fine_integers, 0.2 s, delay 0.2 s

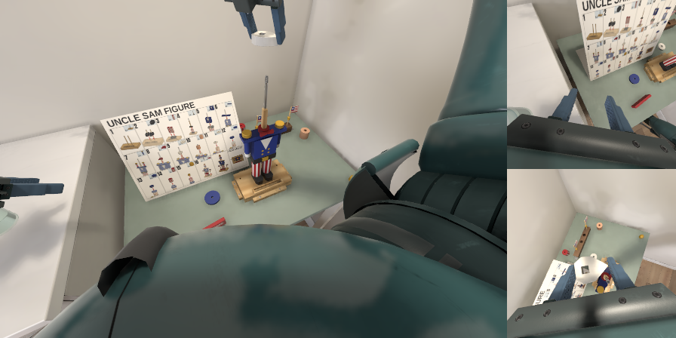R 471 -272 472, 25 -47 -85, -88 -48 1, 57. L 466 253 282, 43 -36 -83, -65 -76 -1, 52. Base. Head -29 52. Camera 96 -36 573, 54 -30 -78, -48 -88 0
47117,-27177,47215,23838,-14112,6763,5672,46644,25309,28205,26490,-9806,8224,5189,0,0,0,-5001,9013

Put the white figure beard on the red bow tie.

44007,-21902,45636,19868,-18373,5626,4691,46628,25316,28256,26482,-9805,8228,5189,-5,-8,0,-5000,9011
